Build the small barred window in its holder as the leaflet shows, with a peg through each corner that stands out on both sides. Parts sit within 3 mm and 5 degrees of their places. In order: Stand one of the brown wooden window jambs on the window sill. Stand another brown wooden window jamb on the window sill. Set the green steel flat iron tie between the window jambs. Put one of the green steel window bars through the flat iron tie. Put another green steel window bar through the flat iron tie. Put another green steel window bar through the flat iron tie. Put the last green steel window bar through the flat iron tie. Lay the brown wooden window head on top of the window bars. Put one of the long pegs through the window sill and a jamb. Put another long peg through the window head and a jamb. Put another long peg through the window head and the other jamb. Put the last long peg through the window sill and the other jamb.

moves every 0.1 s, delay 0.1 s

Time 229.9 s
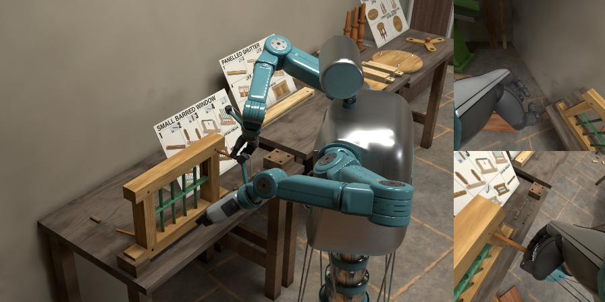C531 R509779690446582483556550566000t518536606i519556608m507544566e543704741 L491745573467563570573470562009t518470606i518436608m506456574e591701523

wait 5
R500499500
R500498499
hold
hold
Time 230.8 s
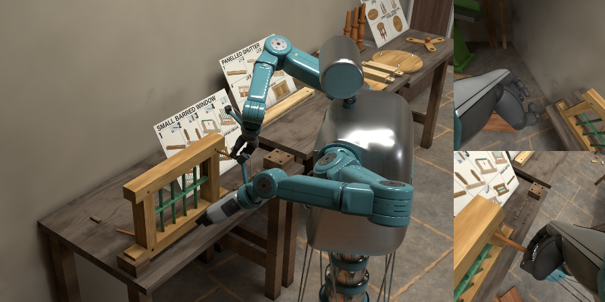C531 R509779690446583483556550566000t518536606i519556608m507544566e543704741 L491745573467563570573470562009t518470606i518436608m506456574e591701523

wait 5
R496500503500500501500
R493501506501500501500
R493501507501499501500
R493501506
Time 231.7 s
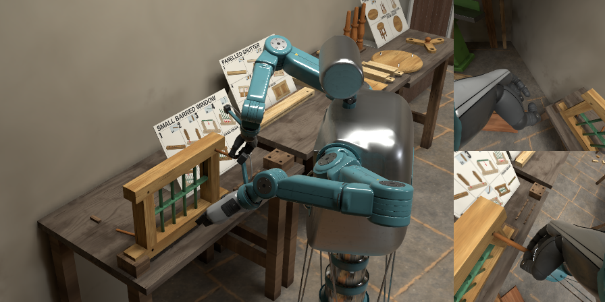C531 R507779691445582484556550566000t518536606i519556608m507544566e543704742 L491745573467563570573470562009t518470606i518436608m506456574e591701523

R492501506501500502500
R491501507502501503500
R490500508504503505500
R489500509506505508500
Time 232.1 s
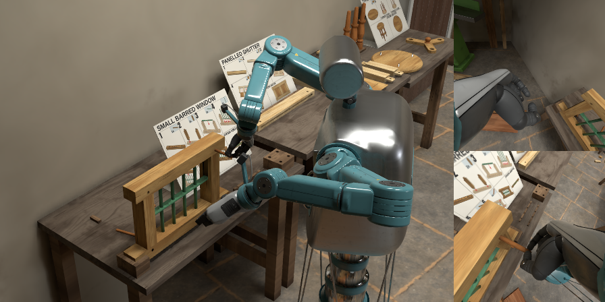C531 R504779694443581485554550567000t518536606i519556608m507544566e543704742 L491745573467563570573470562009t518470606i518436608m506456574e591701523

R488500509508507510500
R488500510509508510500e495494486
R487501510508508510500
R487501510508507511500
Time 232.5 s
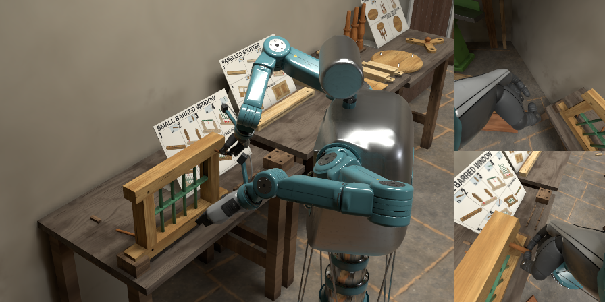C531 R499779698433574499554550568000t518536606i519556608m507544566e542703738 L491745573467563570573470562009t518470606i518436608m506456574e591701523

R489501509507506509500e494508492
R491500507506506507500e494513496
R493500505504504505500e495512497
R495500504503502504500
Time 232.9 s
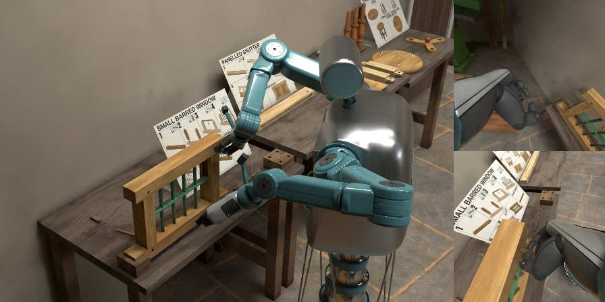C531 R494779702425564512554551567000t518536606i519556608m507544566e539706735 L491745573467563570573470562009t518470606i518436608m506456574e591701523

hold
R500501500501501501500
R500500500
hold
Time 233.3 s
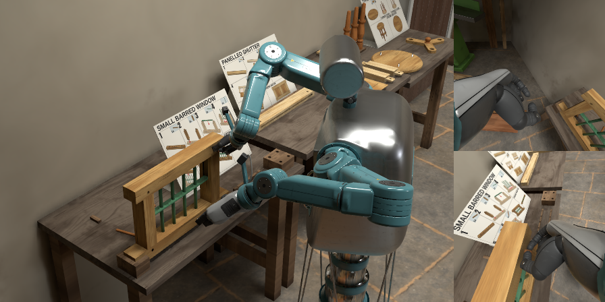C531 R492779703422561516554551568000t518536606i519556608m507544566e539707734 L491745573467563570573470562009t518470606i518436608m506456574e591700523

hold
Rt500501499i500498499
Rt501500500i500499500
Rt500499500i500501500
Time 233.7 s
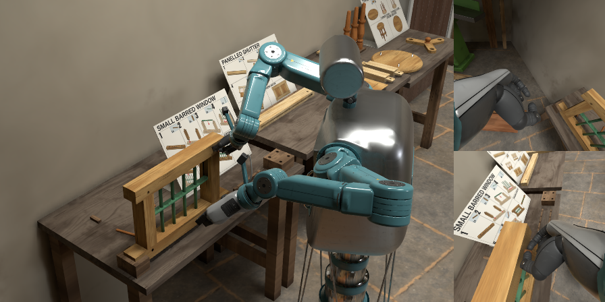C531 R492779703423561516554551567000t518536606i519556608m507544566e539707734 L491745573467563570573470562009t518470606i518436608m506456574e591700523

Rt500498500i500502500
Rt500497500i500503500
Rt500497500i500503500
Rt499495501i499507500m500499503
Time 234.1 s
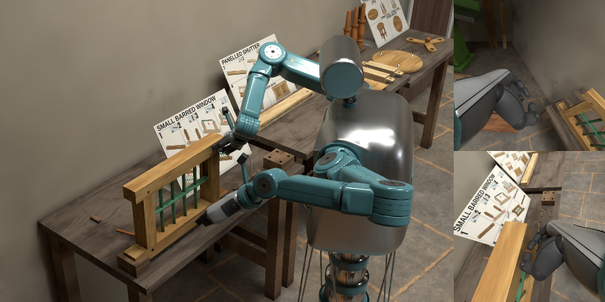C531 R492779703423561516554551567003t518533606i519558608m507544566e539707734 L491745573467563570573470562009t518470606i518436608m506456574e591700523

Rt499497500m500499505
Rm500500506
Rm500500505
R504500497
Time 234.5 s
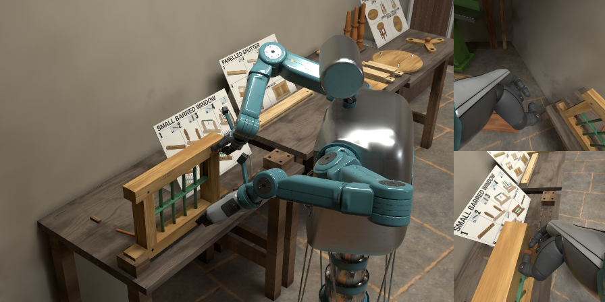C531 R492779703423561516554551567009t517530606i518564608m507544571e539707734 L491745573467563570573470562009t518470606i518436608m506456574e591700523

R510500491m500500502
R514500488i500499499
R513500489
R509500493
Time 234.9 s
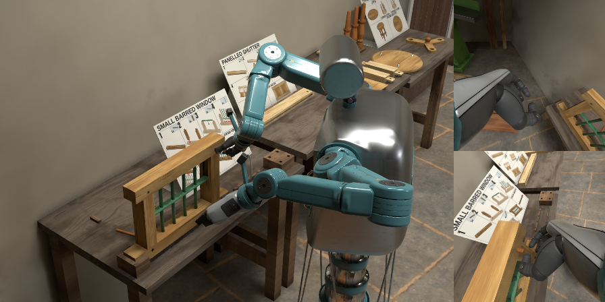C531 R496779700422561516554551568009t517530606i518564608m507543574e538707733 L491745573467563570573470562009t518470606i518436608m506456574e591700523

hold
R501501499
hold
R500500500
hold
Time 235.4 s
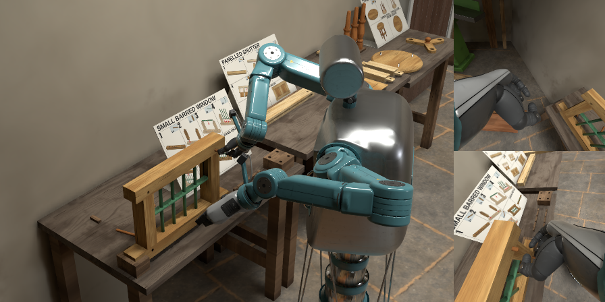C531 R498779699423561516554551567009t517530606i518564607m507543574e538707731 L491745573467563570573470562009t518470606i518436608m506456574e591700523

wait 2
R498500502502502502500
R496500503503504504500
R493501504504505505500
R492501506505506505500
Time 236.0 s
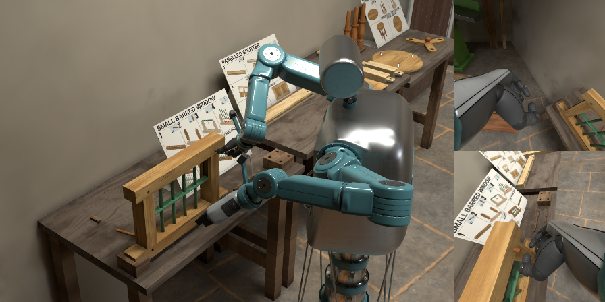C531 R497779700421559519554551567009t517530606i518564607m507543574e537707730 L491745573467563570573470562009t518470606i518436608m506456574e591700523

R492501507505506505500
R492500506503504504500
R492500506502502502500
R493500506501501501500
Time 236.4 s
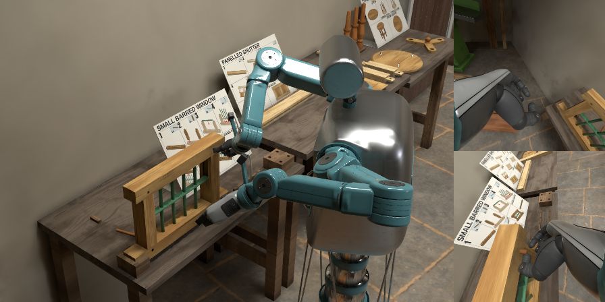C531 R494779702419552529556550566009t517530606i518564607m507543574e536709727 L491745573467563570573470562009t518470606i518436608m506456574e591700523

R496500504
hold
hold
hold
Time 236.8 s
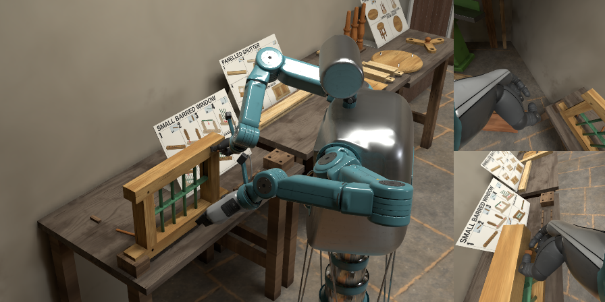C531 R492779704419551530556550566009t517530606i518564607m507543574e536709728 L491745573467563570573470562009t518470606i518436608m506456574e591700523

hold
Rt500505500i500495500
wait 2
Ri500495500
Rt500497500
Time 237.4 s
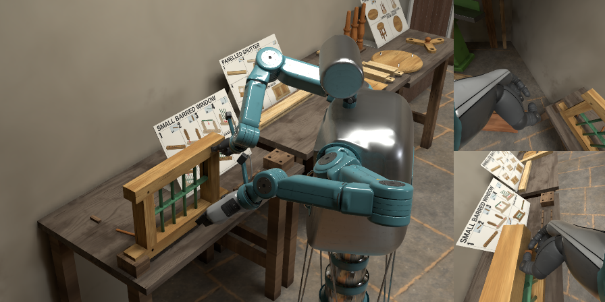C531 R492779704419551530556550566002t517534606i518560608m507543574e536709728 L491745573467563570573470562009t518470606i518436608m506456574e591700523

Rt500496500i500495500
Ri500495500
Ri500495500
R499500500t500503499i500499499
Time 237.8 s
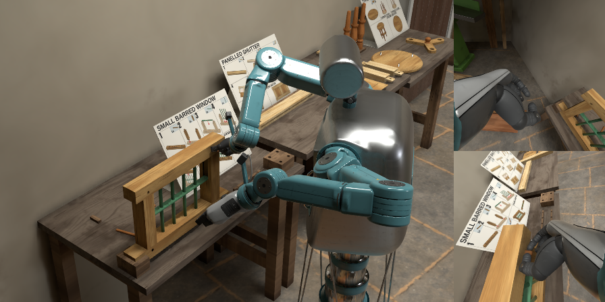C531 R492779704419551530556550566003t517531606i519555608m507543574e536709728 L491745573467563570573470562009t518470606i518436608m506456574e591700523

Rt501505498i501497497m500500498
Rt501507497i501496496m500500497
Rm500500497
Rt500505498i501493497m500500497
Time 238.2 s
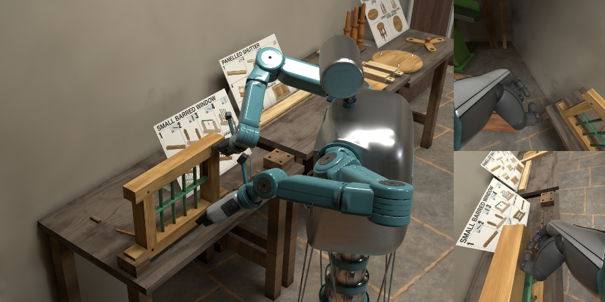C531 R492779704419551530556550566000t518534606i519555608m507544572e536709728 L491745573467563570573470562009t518470606i518436608m506456574e591700523

Rm500500497
Rm500500497
Rm500500497
hold
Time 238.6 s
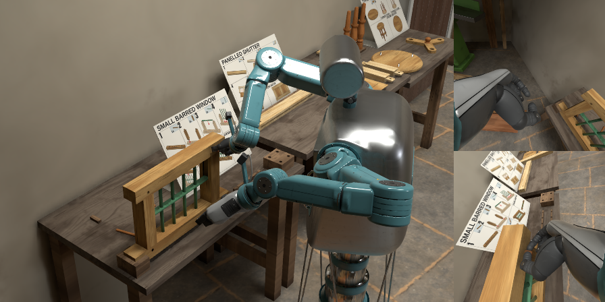C531 R492779704419551530556550566000t518535606i519555608m507544568e536709728 L491745573467563570573470562009t518470606i518436608m506456574e591700523

Rm500500497
R500500500
R501500499m500500497
hold
R501500498t500504498m500501498
Rt500502499i501495497
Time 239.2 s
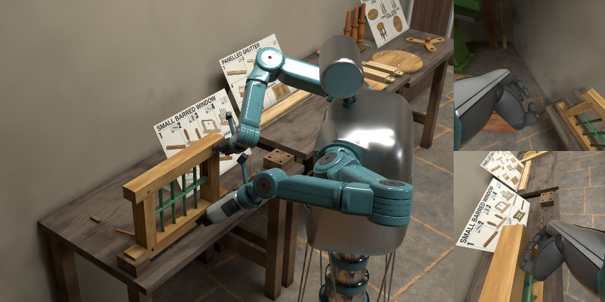C531 R492779704419551530556550566000t518535606i519554609m507544564e536709728 L491745573467563570573470562009t518470606i518436608m506456574e591700523

Rt500501499i501496497m500501501
Rt500502499
Ri501495497
Rt500503498i501494496
Rt500504498i501493496m500500499
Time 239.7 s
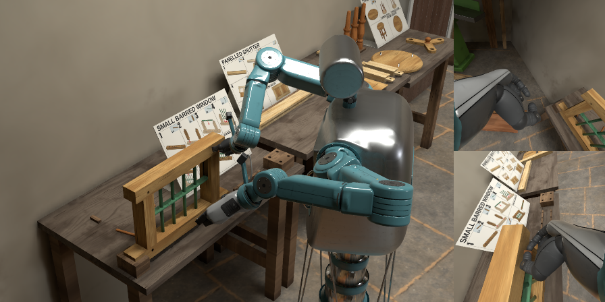C531 R492779704419551530556550566000t518535606i519555608m507545564e536709727 L491745573467563570573470562009t518470606i518436608m506456574e591700523

hold
Rt500505497
Ri502492495
Rt500502499i501496498
Rt500499500i500499500
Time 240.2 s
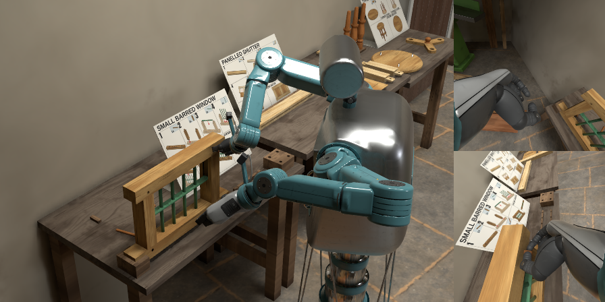C531 R492779704419551530556550566000t518535606i519555608m507545563e536709727 L491745573467563570573470562009t518470606i518436608m506456574e591700523

R500500500i499501500
Rt500498500i499502500
Rt500497501i500503500
Rt500497500i500503500
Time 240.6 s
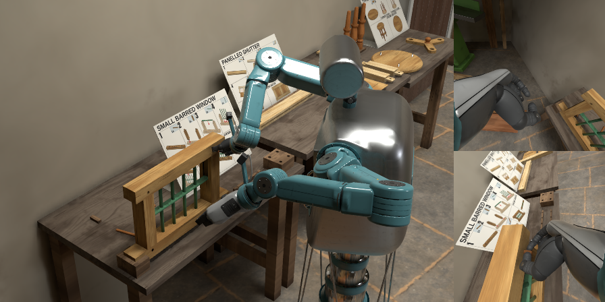C531 R492779704419551530556550566002t518533606i518556609m507545563e536709727 L491745573467563570573470562009t518470606i518436608m506456574e591700523

Rt500495500i499508499m500499504
Rt500498500m500499506
Rm500500506
Rt500501500i500501500m499500506
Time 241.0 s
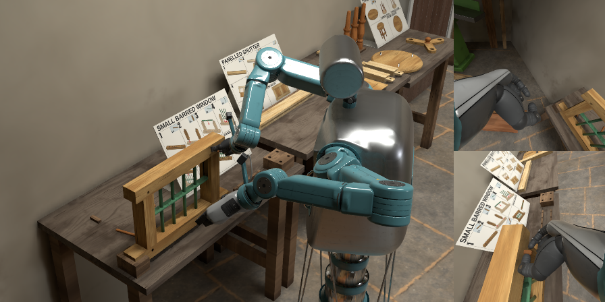C531 R492779704419551530556550566010t518529606i518563608m507544566e536709727 L491745573467563570573470562009t518470606i518436608m506456574e591700523

Rm499500505
Rm500499504
Rm500500502
hold
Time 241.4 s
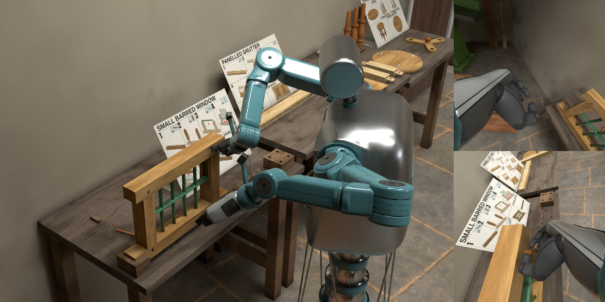C531 R492779704419551530556550566009t518529606i518564608m506543574e536709727 L491745573467563570573470562009t518470606i518436608m506456574e591700523

R504500497m500500501
R511500491
R514500488
R513500490
R509500493
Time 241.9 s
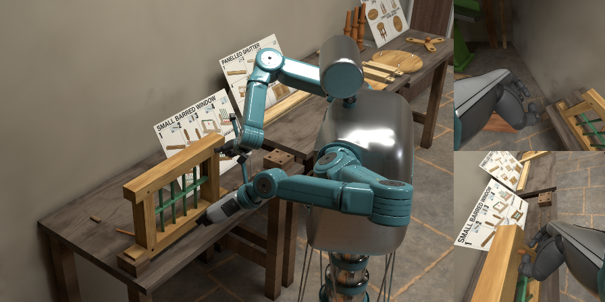C531 R496779701419551530556550566009t518530606i518564608m506543574e535709726 L491745573467563570573470562009t518470606i518436608m506456574e591700523

hold
hold
hold
hold
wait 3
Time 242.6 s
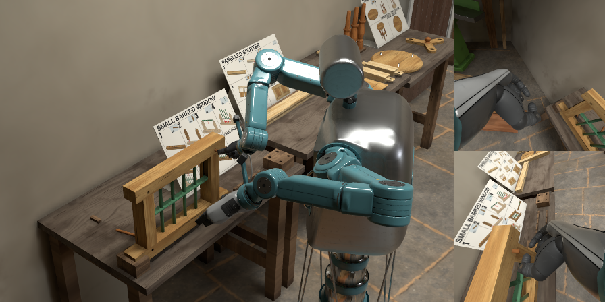C531 R498779699419551530556550566009t518530606i518564608m506543574e535709725 L491745573467563570573470562009t518470606i518436608m506456574e591700523

R505491505499500499500
R510482511497500497500
R516473519495501493500
R520469525495502490500e522475535
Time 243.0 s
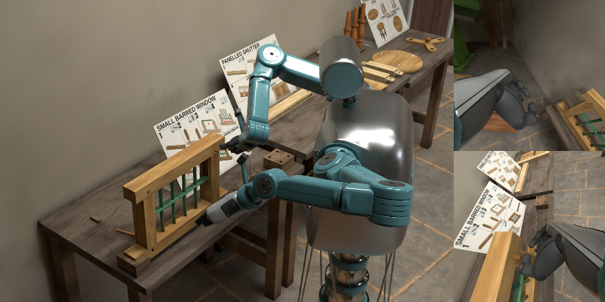C531 R501774702421554528557550564009t518530606i518564608m506543574e537706728 L491745573467563570573470562009t518470606i518436608m506456574e591701523

R523472532496504487500e526476537
R526477536497505485500e529475533
R527480537497506483500e530478530
R528481535498506483500e528484527
